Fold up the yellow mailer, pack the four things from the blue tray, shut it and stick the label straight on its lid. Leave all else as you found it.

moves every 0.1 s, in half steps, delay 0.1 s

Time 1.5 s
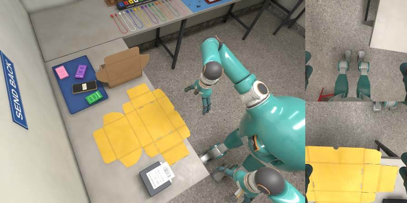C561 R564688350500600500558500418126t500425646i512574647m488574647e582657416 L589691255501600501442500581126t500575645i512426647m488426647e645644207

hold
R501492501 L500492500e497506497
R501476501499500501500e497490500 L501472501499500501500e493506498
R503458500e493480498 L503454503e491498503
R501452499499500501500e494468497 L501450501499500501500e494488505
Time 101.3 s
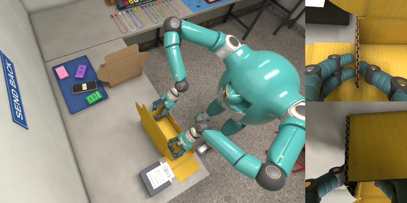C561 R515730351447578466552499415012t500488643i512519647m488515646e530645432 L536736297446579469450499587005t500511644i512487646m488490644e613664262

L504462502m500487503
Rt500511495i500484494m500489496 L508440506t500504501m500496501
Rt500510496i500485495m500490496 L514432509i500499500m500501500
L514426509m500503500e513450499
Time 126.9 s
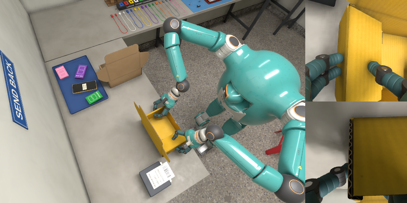C561 R516732352445577466553500415003t500489643i512510645m488509645e530646431 L543724305449586504451467581037t500526645i512473646m488470647e625663253

L500516506468496498500t500498500m500502500
L500520503467496500500t500495499i500504500m500505499
L501520501469496505500
L504518499470496509500i500505499m500505499
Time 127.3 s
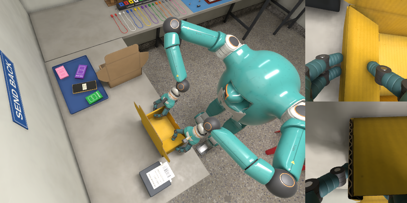C561 R516732352445577466553500415003t500489643i512510645m488509645e530646431 L543726306449584483449486585033t500523644i512474646m488472646e617663259

L504522493474498511500t500497500i500505499e475504523
L506528486477498511500t500497500e485510514
L506524483483498508500t500497500m500503500
Lt500496500i500503500m500503500
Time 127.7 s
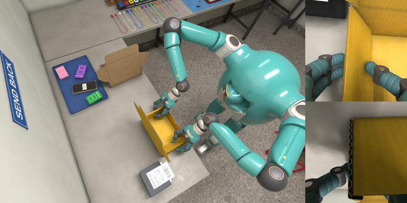C561 R516732352445577466553500415003t500489643i512510645m488509645e530646431 L544730304443575467449498586026t500521644i512479646m488476646e613665262

Lt500494499i500503500m500504500
Lt500493498i500504499m500504499
Lt500492498i500505499m500505499
Lt500491497i500505499m500505499
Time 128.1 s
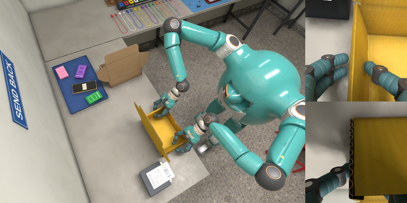C561 R516732352445577466553500415003t500489643i512510645m488510645e530646431 L544731303442574466448499586021t500519644i512482645m488480645e613665262

R500500500 L500500500500500500500t500490497i500504499m500504499
Lt500490497i500505499m500504499
Lt500489497i500506499m500505499
Lt500489496i500508498m500506498
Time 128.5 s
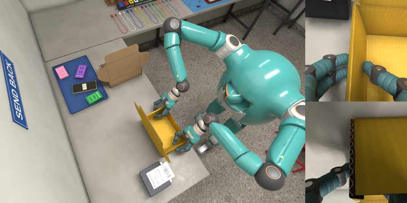C561 R516732352446577466553500415004t500489643i512510645m488510645e530646431 L544731303442574466448499586016t500517644i512483645m488483645e613665262

Lt500488496i500509497m500507498
Rt500518491i500484493m500487495 Lt500487495i500510497m500508498
Rt500508496i500493497m500494498 Lt500486494i500511496m500509497
Rt500499500i500501500m500501500 Lt500485494m500510497
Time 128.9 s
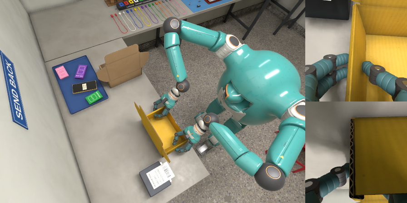C561 R516732352446577466553500415004t500489643i512510645m488510645e530646431 L544731303442574466448499586015t500516644i512484645m488483645e613665262

Rt500498500i500502500m500502500 Lt500484494i500512496
Rt500497500i500502500m500503500
Rt500497500i500503500m500503500 Lt500483492i500514495m500511496
Rt500497500i500503500m500503500 Lt500482492i500515495m500513496
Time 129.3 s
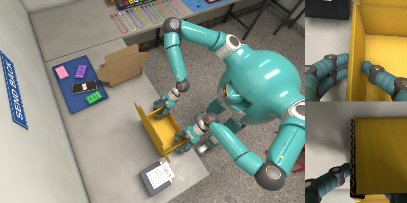C561 R516732352445577466553500415010t500487643i512513646m488513645e530646431 L544731303442574466448499586014t500515645i512484645m488484645e613665262

Ri500503500
Lt500480491i500516494m500514495
Rt500497501i500503500m500503500
Rt500496502m500504501 Lt500479489i500517493m500514494
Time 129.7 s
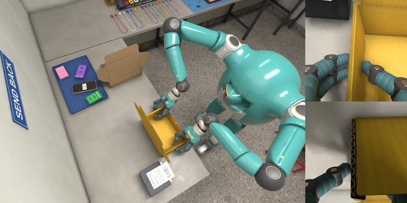C561 R516732352445577466553500415015t500484643i512516646m488515645e530646431 L544731303442574466448499586013t500515645i512485645m488484645e613665262

Ri500502501m500503501
Lt500478489i500518493m500516494
hold
hold
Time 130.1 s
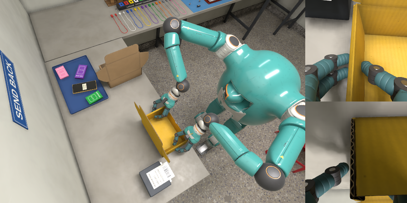C561 R516732352445577466553500415021t500481645i512519647m488519646e530646431 L544731303442574466448499586012t500514645i512485645m488485645e613665262

hold
R500498500
R500488500t500499500i500501500m500501500
R501476501
R506456503t500499500
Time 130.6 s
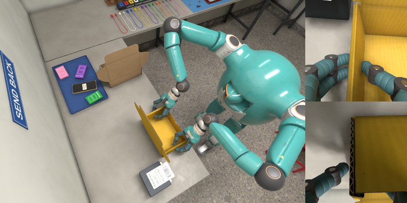C561 R516730352445577466553500415022t500480645i512519647m488519646e531644432 L544731303442574466448499586012t500514645i512485645m488485645e613665262

R508436503t500499500
R507426504
R507424504t500501500i500498500m500499500e522456526
R509442478496498490500t500505500i500495500m500496500e517462506
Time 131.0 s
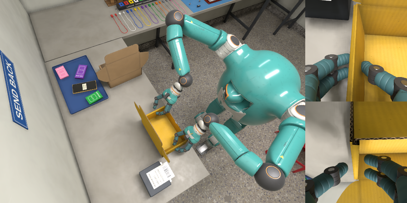C561 R518716353446577466553500415023t500479645i512520647m488519646e534636437 L544731303442574466448499586012t500514645i512485645m488485645e613665262

R512470442492496477500i500495500
R512486420488496470500t500505500i500495500m500496500
R512492417488496467500t500505500i500494500m500496500
R512494417488496467500t500505500i500495500m500496500
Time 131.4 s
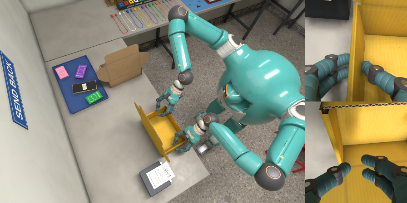C561 R521710340460583460554486417013t500485645i512514647m488515646e534633431 L544731303442574466448499586012t500514645i512485645m488485645e613665262

R512496417487496468500t500505500i500494500m500496500 L500500500
R514498416487496468500t500505500i500494500m500496500
R512500417485494467500t500505500i500494500m500496500e490524454
R514502418485494467500t500505500m500496500
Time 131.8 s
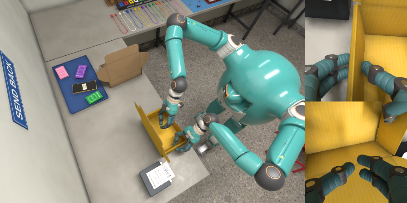C561 R524709322482586452550466421002t500491645i512508647m488511646e532637420 L544731303442574466448500586012t500514645i512486645m488485645e613665262

R518506420487496468500m500495500
R525514422488496467500m500495500
R529520426487496468500i500498499m500499500
R529526434489496474500t500508496i500492496m500495497
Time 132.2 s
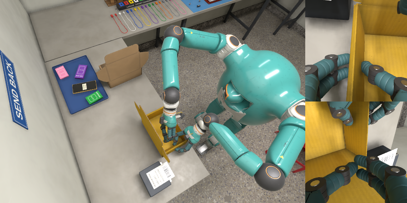C561 R530711304505583444542447426000t500494646i512505647m488506647e530649409 L544731303442574466448499586012t500514645i512486645m488485645e613665262

R526528446492496480500t500516492i500487494m500490495e501542458
R518520467495498489500t500522486i500482490m500484491e502524473
R507508487t500515492i500488494m500490495
Rt500507496i500493497m500496498
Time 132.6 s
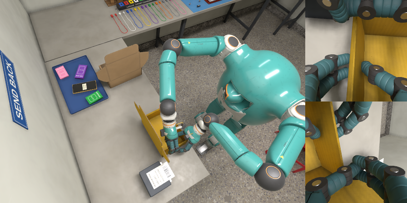C561 R535715294516578440537439430000t500499643i512502646m488503645e530655402 L544731303442574466448499586012t500514645i512486645m488485645e613665262

Rt500499500i500499500m500501501
Rt500499500i500499500m500502501
Ri500499500
Ri500499499
R501498501
R504496502i500499499
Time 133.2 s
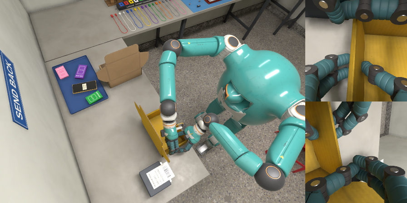C561 R535715295516578440537439430000t500496644i512503646m488505646e530655403 L544731303442574466448499586012t500514645i512486645m488485645e613665262

Rt500501500
R500500500
hold
R500502500t500500499 Lt500479490i500516494m500513495
R499512501i500499500 Lt500483492i500513495m500510496
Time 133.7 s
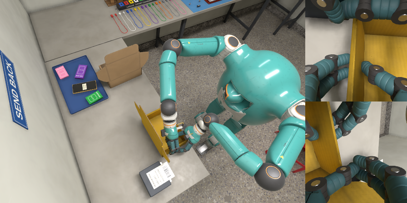C561 R535715295516578440537439430000t500496644i512504646m488506646e530655403 L544731303442574466448499586012t500514645i512486645m488485645e613665262

R496524501500502500500m500499500 L500502500t500485493i500511496m500508497
R493528504 Lt500487494i500510496m500507497
R494524508 L500504500t500488495m500506498
R493528513t500503499i500496498m500497499 Lt500489495i500509496
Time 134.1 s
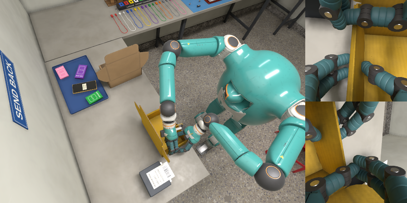C561 R534718295516578439536438430000t500498643i512504647m488506646e530657403 L544731303442574466448499586012t500515645i512485645m488485645e613665262

R491536514t500505498i500492496m500492497 Lt500490496i500508497m500505499
R491538514t500502499m500492496 L500504500
R491540514
R492542515504500499500t500496502
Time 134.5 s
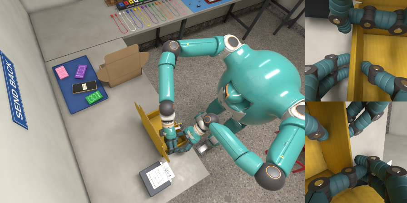C561 R533721297515577438536438431000t500508637i512506647m488507646e529659405 L544732303442574466448499586011t500514645i512486645m488485645e613666262

R491544517t500493505m500492497 Li500508498m500505499
R491550517i500489496m500492497
R490552518t500492507 Lt500494498i500508498m500505498
R491552517 Lm500506498
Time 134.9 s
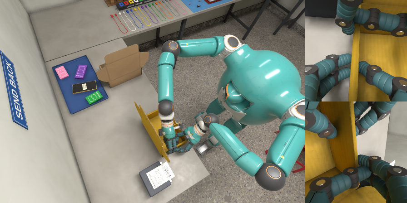C561 R532722298515576437536437432000t500513633i512510648m488512647e529661406 L545732303442574465448500585006t500510643i512487645m488486646e613666262

R493550513 Li500509497
hold
hold
Ri500482493m500484494
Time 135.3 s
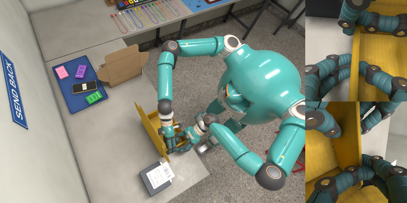C561 R532723298516576437536436432000t500515632i512512649m488514648e528661407 L545732303442574465448500585006t500510644i512487645m488486645e613666262

R494550511 Lt500494498m500506498
hold
R494552511 Li500509497
hold
hold
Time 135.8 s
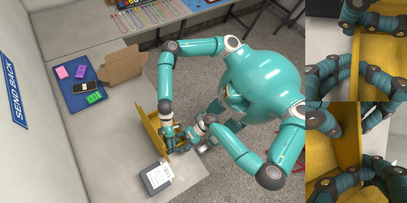C561 R532723298516576436536436432000t500516631i512512649m488515648e528661407 L545732303442574465448500585005t500510644i512487645m488486645e613666262

R494552511 L496504501499500499500t500495498
R493554513t500486511i500483494m500484495 L494506503497500497500t500496498i500508497m500505498
R493556513m500485495 L496508504496502496500t500497498i500507497
Rt500485512i500483493 L496508504496502496500t500498499m500504499
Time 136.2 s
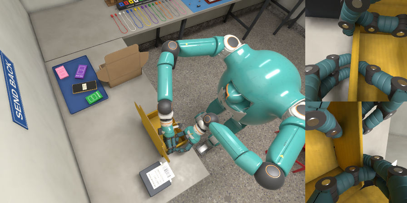C561 R532723298516575436536436433000t500517630i512513650m488517649e528662407 L545732303443574464448502585005t500509644i512487645m488487645e612666263

R494556511
L496506501
Rt500483514i500483494m500483495 Lt500499500
Lm500503499
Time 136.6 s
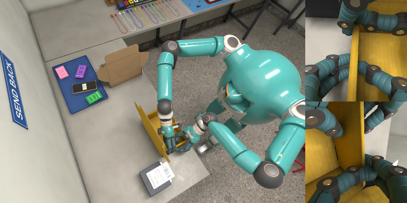C561 R532724299516575436536436433000t500518629i512514650m488518649e528662407 L545732303444574463448504585006t500510644i512487645m488487645e612666263

Li500507498
hold
R495554510t500485513i500480492m500480493 L494506503499500499500t500495498i500509497m500505498
R495554510i500479491 L494508503497500497500t500494498m500506498
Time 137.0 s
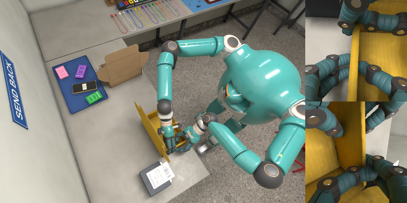C561 R532724299516576436536436432000t500519628i512514650m488519650e528662408 L545732303444574462448504585006t500510644i512487645m488487645e611666263

R494556511m500479492e502510490 L494508503497502497500i500511496m500507497
R494558511 L494510503497502497500t500494498m500507498
R494558511 L494510503497500497500
hold
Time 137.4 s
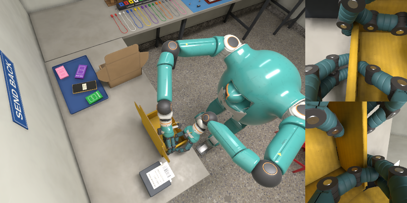C561 R532725299516575436536435433000t500520627i512515650m488519650e528662407 L545733303445574460448507585005t500509644i512487645m488487645e610666265

hold
hold
R498534504 Lt500495498i500510496m500506498
R502514496t500487512i500473488m500473489 L496506501t500498499i500505498m500503499
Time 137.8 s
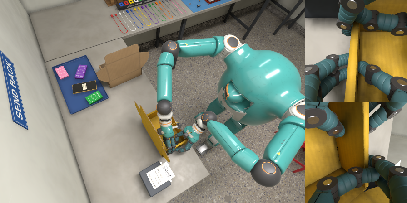C561 R532725299516576437536436432000t500520628i512515650m488519650e528662407 L545733303446574460448508585005t500509644i512487645m488487645e610666265

R505498490t500493509i500468485m500469486 Lt500501500i500499500m500499500
R506482483m500470486 L496504501t500502500i500498500m500498500
R508466482 L499500501t500503500i500498500m500497500
R507454487t500500504i500477488m500477489e507466487 L500498500t500504500i500497500m500496500
